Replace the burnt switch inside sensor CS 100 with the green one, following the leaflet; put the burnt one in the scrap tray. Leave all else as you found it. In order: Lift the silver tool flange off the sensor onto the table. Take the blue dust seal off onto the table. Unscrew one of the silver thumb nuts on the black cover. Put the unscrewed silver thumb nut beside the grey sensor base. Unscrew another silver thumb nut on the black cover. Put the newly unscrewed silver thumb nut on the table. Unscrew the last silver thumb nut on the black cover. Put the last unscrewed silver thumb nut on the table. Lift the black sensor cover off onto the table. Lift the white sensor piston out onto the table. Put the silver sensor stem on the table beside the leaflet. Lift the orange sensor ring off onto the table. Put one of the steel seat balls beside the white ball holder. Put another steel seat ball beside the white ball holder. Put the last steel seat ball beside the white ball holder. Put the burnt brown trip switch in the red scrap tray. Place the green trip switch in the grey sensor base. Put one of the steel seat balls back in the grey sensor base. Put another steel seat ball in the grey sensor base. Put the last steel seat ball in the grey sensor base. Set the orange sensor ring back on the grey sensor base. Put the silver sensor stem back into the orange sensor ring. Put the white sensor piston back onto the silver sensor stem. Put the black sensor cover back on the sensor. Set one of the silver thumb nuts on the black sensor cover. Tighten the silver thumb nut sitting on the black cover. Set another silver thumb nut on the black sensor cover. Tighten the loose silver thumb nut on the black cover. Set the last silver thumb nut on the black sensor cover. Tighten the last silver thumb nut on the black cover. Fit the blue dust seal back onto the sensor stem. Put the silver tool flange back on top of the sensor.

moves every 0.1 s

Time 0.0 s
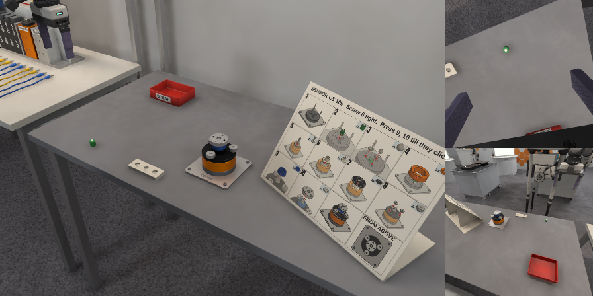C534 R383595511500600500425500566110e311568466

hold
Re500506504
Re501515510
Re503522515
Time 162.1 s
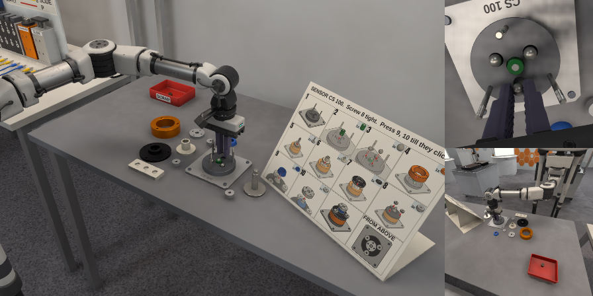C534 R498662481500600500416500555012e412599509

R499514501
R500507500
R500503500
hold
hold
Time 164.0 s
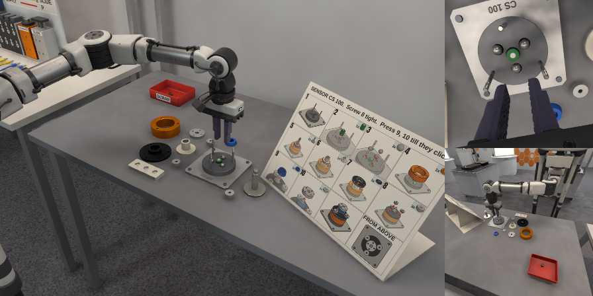C534 R497648483500600501416500554022e411592509

R476471523500500500540e475484517
R465488534500500500540e464492526
R458502541499500501540e456500530
R458506542499500501540e454503528
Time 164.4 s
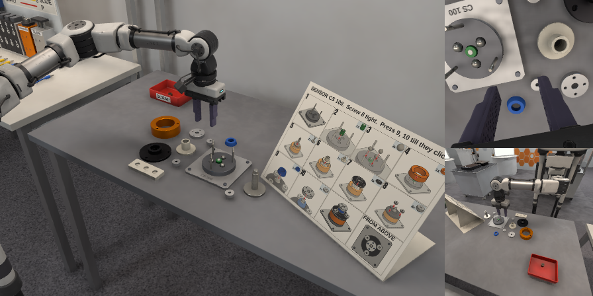C534 R483643496500600500416500555049e398588518

R458510541500500501540e453505525
R458512541500500500540e453505522
R458514541500500500539e453506519
R459515541e454507516
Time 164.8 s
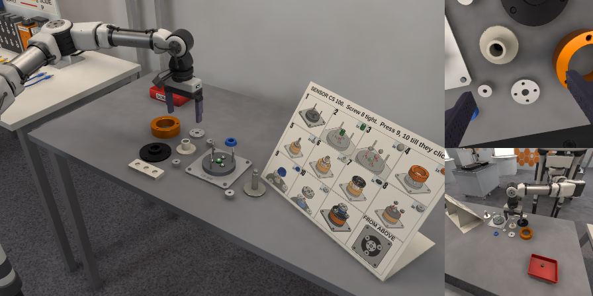C534 R466648512501600500416501555107e379590527

R460517539e459508512
R462520538e459511510
R467522532e466511507
R475521524
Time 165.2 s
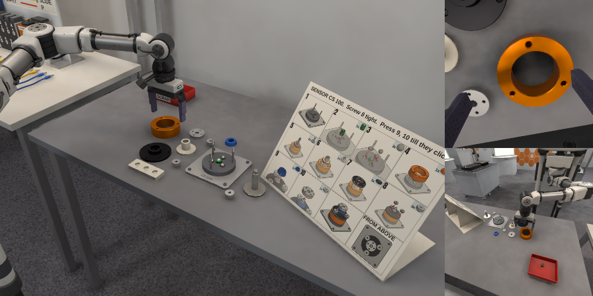C534 R452656526501600500416501555110e362594531

R486517514
R494512506
R499506501
hold
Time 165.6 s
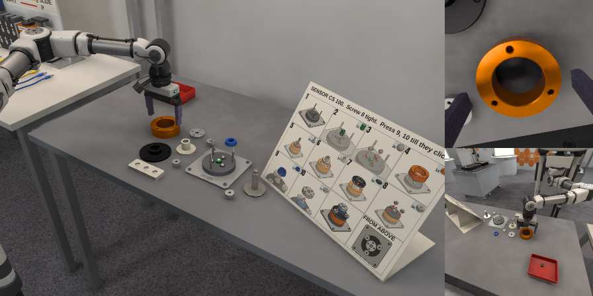C534 R449660529500600500416500555110e359597532

hold
hold
R500505500
R501510500
R501517500
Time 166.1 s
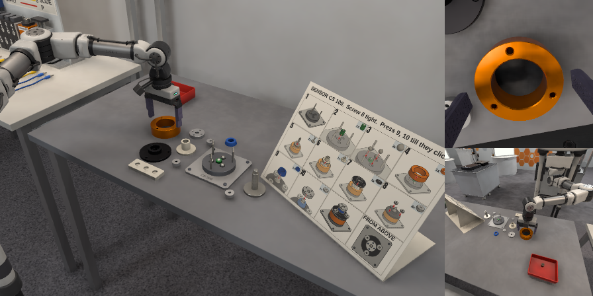C534 R449663529500600500416500555110e359598532

R501519500500499501500
R500516500
R500509501
R499504500
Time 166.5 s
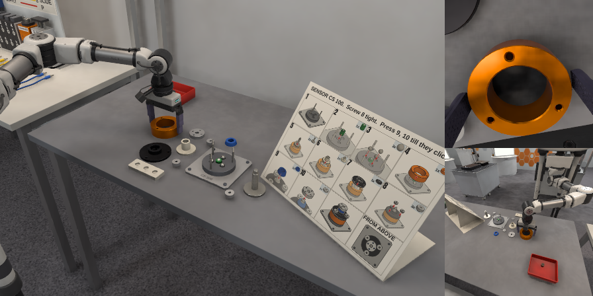C534 R450668529499600500416500554110e360601532

hold
R500500500
R500500501500500500460
R500500500500500500460
R500500500500500500460
hold
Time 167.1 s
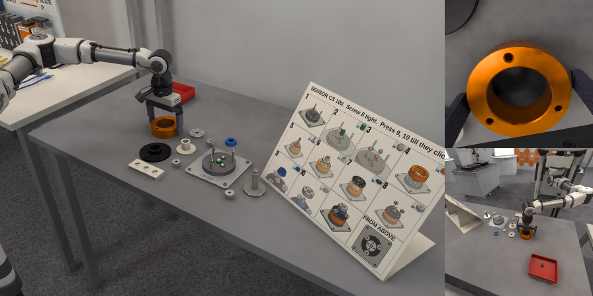C534 R449668529499600500416500554103e360602532

hold
R500500500500500500460
R500500500500500500490
R500500500500500500490
R500500500500500500490
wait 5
R501494498e500494500
R504486496e503489499
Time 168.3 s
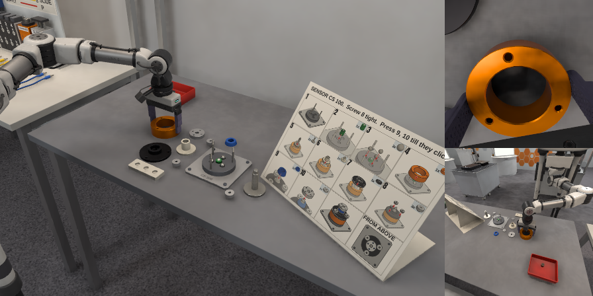C534 R449668529499600500416500554099e360601532

R511477488
R519472478
R527470469
R531473464e534486492
